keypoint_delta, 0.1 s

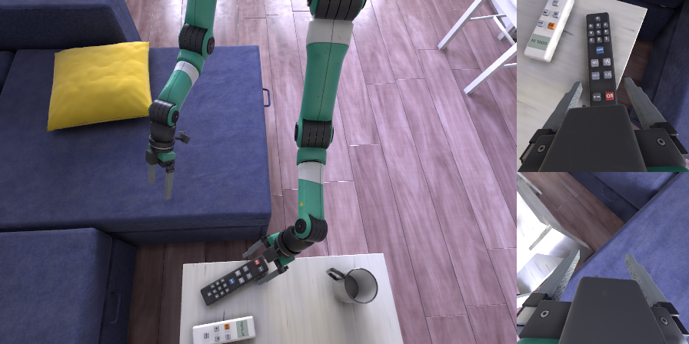R -282 850 317, -19 79 -58, -70 30 65, 80. L 12 876 85, -54 79 -30, -49 -1 87, 74. Base. Camera 904, 2 92 40, 100 -3 0

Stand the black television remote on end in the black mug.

R500500500 L497510499500501499501500499 B500500500
